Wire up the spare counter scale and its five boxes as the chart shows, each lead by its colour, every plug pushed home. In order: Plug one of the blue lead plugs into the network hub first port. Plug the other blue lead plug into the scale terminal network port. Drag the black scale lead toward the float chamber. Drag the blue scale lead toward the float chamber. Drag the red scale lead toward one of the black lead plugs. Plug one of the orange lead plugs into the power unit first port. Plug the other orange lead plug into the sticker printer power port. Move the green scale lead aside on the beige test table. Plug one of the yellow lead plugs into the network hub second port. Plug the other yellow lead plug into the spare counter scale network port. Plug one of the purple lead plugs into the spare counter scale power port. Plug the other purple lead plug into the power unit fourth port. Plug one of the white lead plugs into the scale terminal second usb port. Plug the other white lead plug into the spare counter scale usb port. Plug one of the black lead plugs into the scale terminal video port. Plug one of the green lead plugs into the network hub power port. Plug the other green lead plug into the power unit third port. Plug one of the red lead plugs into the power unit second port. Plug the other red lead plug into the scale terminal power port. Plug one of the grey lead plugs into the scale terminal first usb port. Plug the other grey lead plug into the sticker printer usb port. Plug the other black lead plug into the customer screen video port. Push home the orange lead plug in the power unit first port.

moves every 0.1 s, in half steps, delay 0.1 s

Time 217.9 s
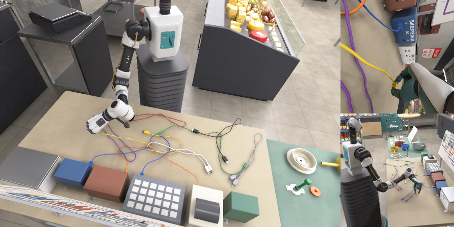C549 R408714402436570531457500410004t515533625i517559627m507545563r490543556l478541551e433698486

R499494490498462500500
R500494488498462500500t502518495i502480493
R500494484500462500500t502517495i502481493r500500499
R499494482500462500500
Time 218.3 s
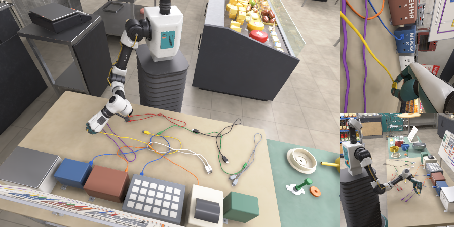C549 R407713399430570512483500402004t515533625i517559627m507545563r490543556l478541551e424696492

R497494479500462500500t502518494
R497494479500462500500t503522492i503478491
R497494477500462500500t503525491i504475490
R497496475500462500500t503527489i504472487
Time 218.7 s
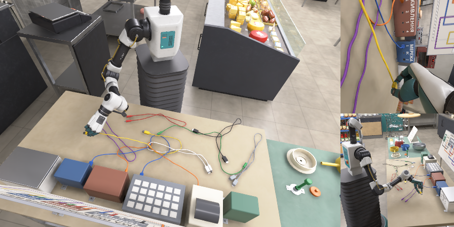C549 R406713394429570493510500400004t515533625i517559627m507545563r490543556l478541551e412690496

R496496473500462498500t504530488i506470486
R496494471500462498500t504533486i507467484
R494494471498462500500
R494496469498462500500
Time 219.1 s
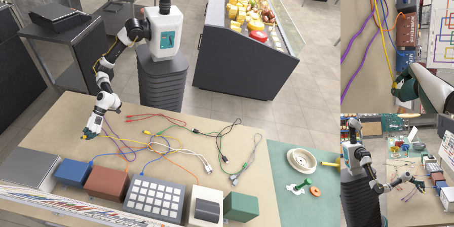C549 R405712387434570474536500407003t515533625i516559627m507545563r490543556l478541551e400679497

R492498469500462500500
R492496469500460498500
R492496469500460498500
R492498469500462500500
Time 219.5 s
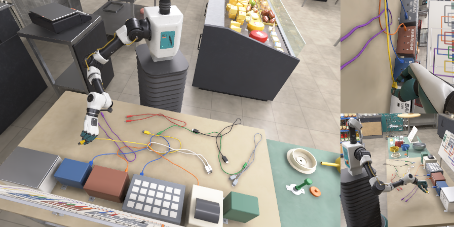C549 R404712381442570459558500418003t515533625i516559627m507545563r490543556l478541551e394670495

R492498469500462500500
R492498471500462500500
R492498473500464500500
R491500477500468500500
